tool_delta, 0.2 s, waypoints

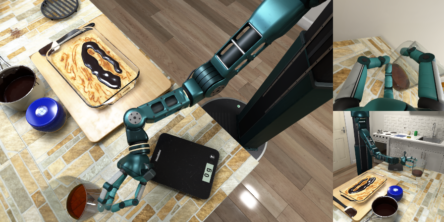R -150 619 -3, -48 8 -87, -87 -14 47, 28, tips 0 -5 146, 34 20 152, -20 12 153. Camera 751, -1 91 41, 100 1 0

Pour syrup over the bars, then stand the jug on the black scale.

R525558444484502519486t500517488i493496498m514492493
